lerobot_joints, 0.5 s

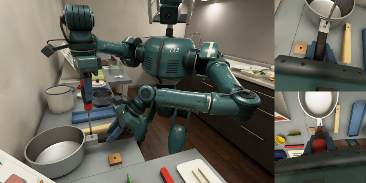R joints 102 12 -80 58 94 -107 -99, 557 -79 1083, 0 0 -100, -55 -83 0, 29. L joints 76 26 -86 103 -129 57 42, 517 -38 909, 49 -46 -74, -68 -73 1, 27. Torso joints 356. Base. Camera 859 244 1280, -82 -41 -40, -47 88 3
{"right_j1.pos": 102.3, "right_j2.pos": 12.1, "right_j3.pos": -79.6, "right_j4.pos": 57.7, "right_j5.pos": 93.7, "right_j6.pos": -107.5, "right_j7.pos": -99.1, "right_grip.pos": 26, "left_j1.pos": 75.6, "left_j2.pos": 25.8, "left_j3.pos": -85.6, "left_j4.pos": 103.4, "left_j5.pos": -129.5, "left_j6.pos": 57.1, "left_j7.pos": 41.9, "left_grip.pos": 25, "t1.pos": 356.3, "forward.pos": 0.0, "left.pos": 0.0, "turn_left.pos": 0.0}

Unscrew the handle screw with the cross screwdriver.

{"right_j1.pos": 103.5, "right_j2.pos": 11.4, "right_j3.pos": -81.9, "right_j4.pos": 55.7, "right_j5.pos": 95.4, "right_j6.pos": -106.6, "right_j7.pos": -34.4, "right_grip.pos": 1, "left_j1.pos": 75.6, "left_j2.pos": 25.8, "left_j3.pos": -85.5, "left_j4.pos": 103.6, "left_j5.pos": -129.5, "left_j6.pos": 57.1, "left_j7.pos": 42.0, "left_grip.pos": 0, "t1.pos": 355.4, "forward.pos": 0.0, "left.pos": 0.0, "turn_left.pos": 0.0}
